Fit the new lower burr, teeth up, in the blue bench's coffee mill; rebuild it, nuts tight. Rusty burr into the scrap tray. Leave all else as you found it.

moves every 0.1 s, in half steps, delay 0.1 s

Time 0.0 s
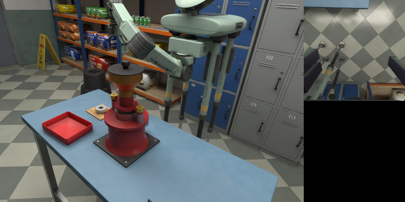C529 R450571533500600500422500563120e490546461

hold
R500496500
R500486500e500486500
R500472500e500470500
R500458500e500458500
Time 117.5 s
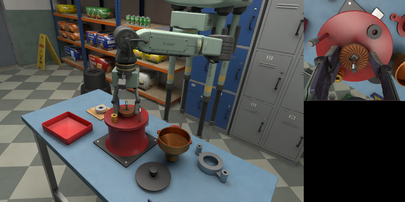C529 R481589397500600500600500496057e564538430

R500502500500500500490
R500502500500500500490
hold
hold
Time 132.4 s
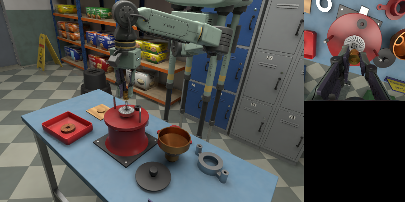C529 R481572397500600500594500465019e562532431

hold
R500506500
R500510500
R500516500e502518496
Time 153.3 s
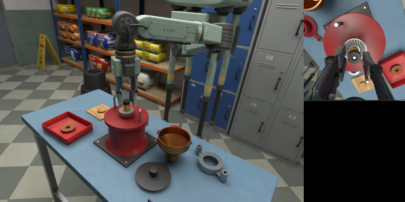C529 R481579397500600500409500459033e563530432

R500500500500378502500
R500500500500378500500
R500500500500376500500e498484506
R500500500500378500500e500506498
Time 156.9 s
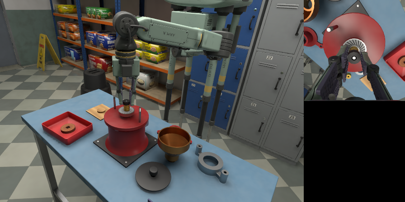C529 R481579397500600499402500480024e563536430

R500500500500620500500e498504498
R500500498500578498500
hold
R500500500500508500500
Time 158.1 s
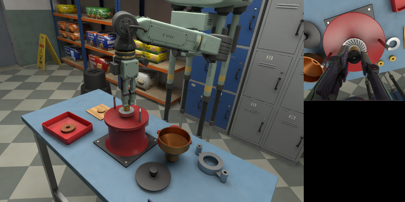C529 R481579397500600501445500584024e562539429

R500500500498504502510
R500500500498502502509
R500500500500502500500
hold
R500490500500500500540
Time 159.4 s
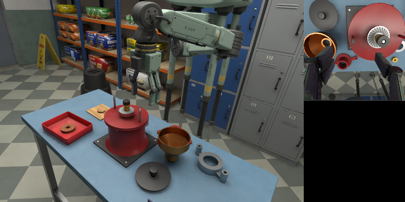C529 R499572390499600500422500562084e575535433

R595526465500452498500
R593536465500452498500
R591542467500450500500
R595544465500448500500
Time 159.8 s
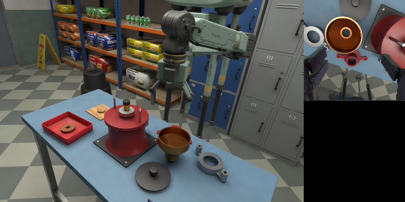C529 R520578383500600500404500530100e588538438

R597546463500448500500
R595546463500448500500
R595548465500448498500
R589552467500450500500
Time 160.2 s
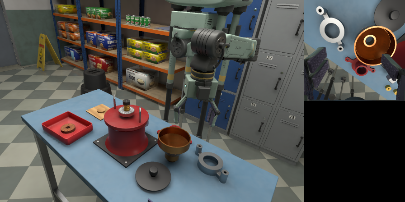C529 R540587375500600500400500492100e597542443

R576558472500452500500
R550568482498466500500
R525582492498482498500
R504578498
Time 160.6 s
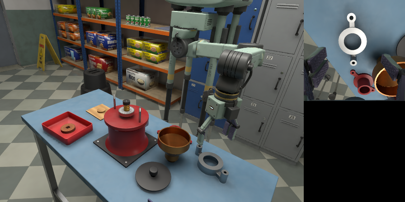C529 R555597370499600500408499462100e603548446

R498566500
R498540500
R500516500
hold
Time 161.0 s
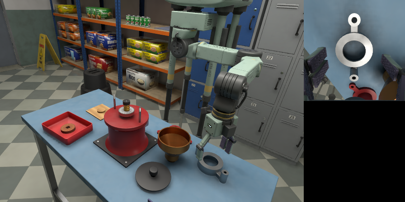C529 R556613369500600500409500458100e603554447

hold
hold
R500514500
R500530500
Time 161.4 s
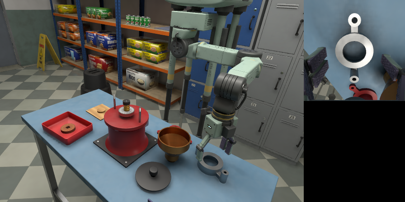C529 R556613370500600500409500458100e604555447

R500542500
R498540500500500500460
R500532500500500500460
R500522500500500500460
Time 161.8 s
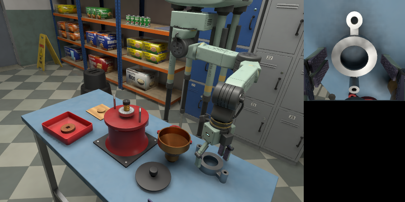C529 R556621370500600500409500458099e604558447

R500510500500500500460
R500502500500500500460
R500502500500500500490
R500502500500500500490
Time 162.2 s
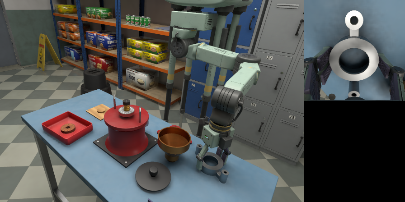C529 R556623370500600500409500458083e603559446

R500502500500500500490
hold
hold
hold
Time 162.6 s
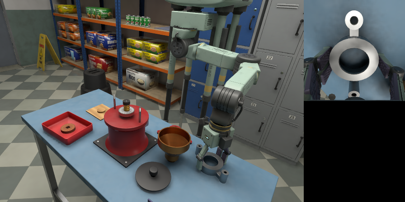C529 R556623370500600500409500458082e603559446

R500494500
R500482500
R500448500500496500500
R500418500500492500500
R500396500500490500500
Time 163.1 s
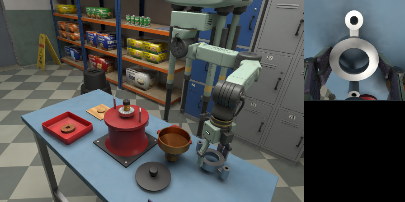C529 R556619370500600500410500457082e604557447

R496388502500490500500
R490388505500490500500
R479390508500488500500
R461398513500488500500
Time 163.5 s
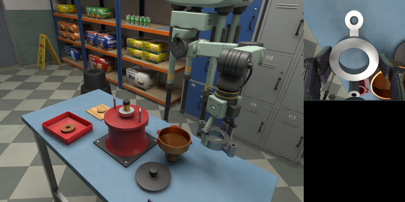C529 R555596370500600500413500451082e602546447

R444408520500490500500
R424422526500490500500
R413440531502490500500
R405450535502488500500
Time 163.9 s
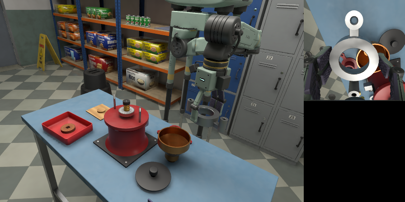C529 R542576375500600499418500443082e597535445

R405454535500488500500
R403454537500490500500
R403458537500490502500
R399464536500488502500
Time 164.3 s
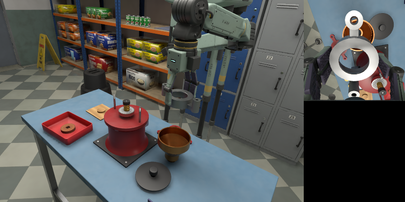C529 R521566382501600500423500436082e587529441

R397470538500488500500
R395480538500490500500
R401490536500490502500
R415500532500490502500
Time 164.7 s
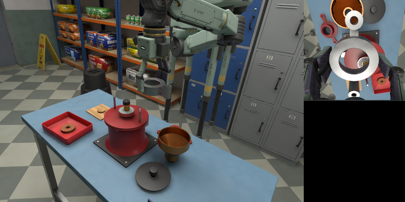C529 R503561389501600500428500431082e575524437

R434510525500492500500
R446534520500494500500
R452556518500494502500
R461560515500492502500
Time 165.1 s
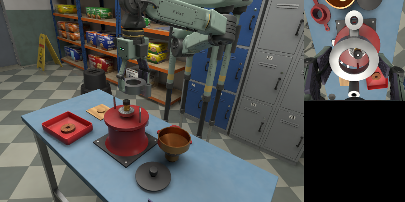C529 R486565395501600500433500426082e565523434

R469546512
R483526507502496500500
hold
hold
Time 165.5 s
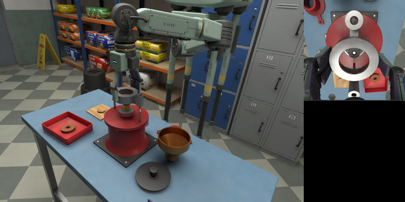C529 R480574397500600500435500424082e562528432

hold
R500504500
R500510500
R500514498
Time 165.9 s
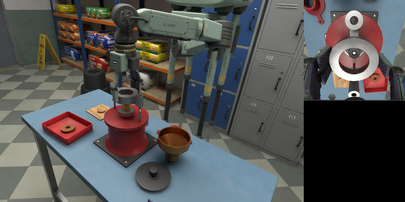C529 R480575397500600500436500423082e562528432

R500518498
R500534500
R502548500
R500554500
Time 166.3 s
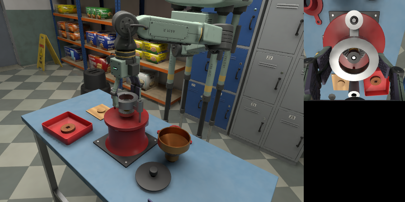C529 R481581397500600500436500423082e563530431

R500552500
R500538500
R500522500
R502510500
